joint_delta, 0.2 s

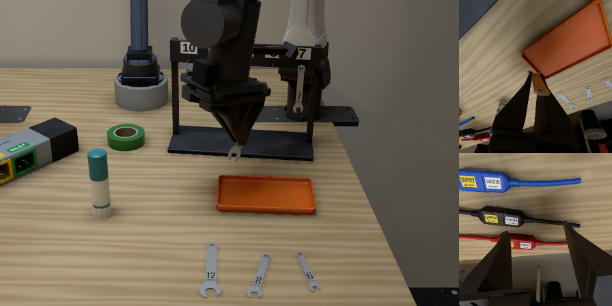R joints 2 25 71 84 93 -1, 398 -298 130, -1 -5 -100, -4 100 -5, 75. L joints 30 4 108 59 86 -23, 312 163 85, 11 -13 -99, 80 59 1, 11. Camera 1103 91 492, -87 6 -48, 6 100 3

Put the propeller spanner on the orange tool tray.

L455482531460461397498
